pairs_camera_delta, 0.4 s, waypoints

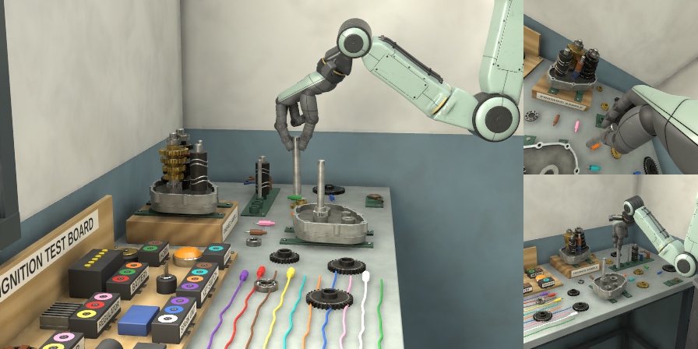R 77 -71 1644, -1 98 21, -86 -11 50, 7, tips 20 42 148, 31 66 150, 8 70 150, -13 51 68. Base. Camera 457, 0 -98 -21

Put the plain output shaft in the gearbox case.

position x=+48 y=+2 z=-74 rotation rx=-0.3 ry=+0.0 rz=-0.5 grip=-7 thumb thumb_x=+2 thumb_y=+15 thumb_z=-5 index index_x=-1 index_y=-8 index_z=-3 middle middle_x=+0 middle_y=-8 middle_z=-3 ring ring_x=+0 ring_y=+0 ring_z=+0
